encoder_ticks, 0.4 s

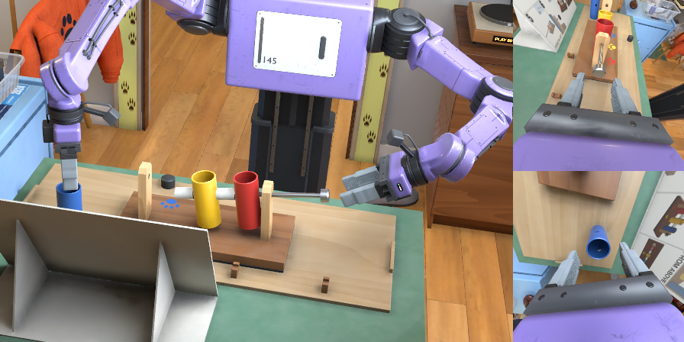R joints 131 17 -3 64 13 -77 81, 611 -400 154, 1 1 -100, 95 33 1, 73. L joints 72 51 111 80 109 85 -98, 573 154 172, -3 -86 -51, -100 3 0, 50. Torso joints 768. Base. Camera 1998 94 1066, -85 -7 -52, -13 99 7
3539,2244,2010,2772,2196,1171,2968,73,2866,2631,3307,2958,3291,3013,934,50,768,0,0,2048

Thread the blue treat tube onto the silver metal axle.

3515,2240,2005,2747,2207,1157,2997,73,2866,2630,3306,2956,3291,3015,933,50,768,0,0,2048
